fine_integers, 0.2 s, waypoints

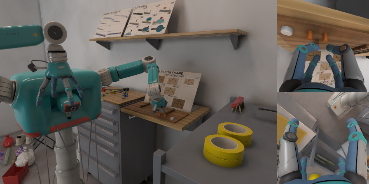R 397 -141 268, 0 0 -100, -1 100 0, 126, tips 0 -73 123, 72 0 123, 0 72 123, -72 0 123. L 348 491 65, -23 65 -73, -50 -72 -48, 24, tips 0 19 123, 19 0 123, 0 -19 123, -19 0 123. Base. Camera 993 -367 431, -68 69 -24, 71 70 0
39734,-14090,26834,86,-31369,3,12610,0,-7258,12321,7239,0,12327,0,7240,12327,-7239,0,12327,34845,49139,6486,-23907,5542,5285,2448,0,1909,12293,1894,0,12287,0,-1879,12296,-1926,0,12313,0,0,0

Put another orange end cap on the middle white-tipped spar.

39484,-14129,27021,85,-31388,-7,12610,0,-7253,12323,7235,0,12329,0,7235,12329,-7235,0,12329,34210,48766,4345,-23903,5598,5251,2478,0,1925,12298,1898,0,12274,0,-1871,12286,-1923,0,12247,40,-14,22
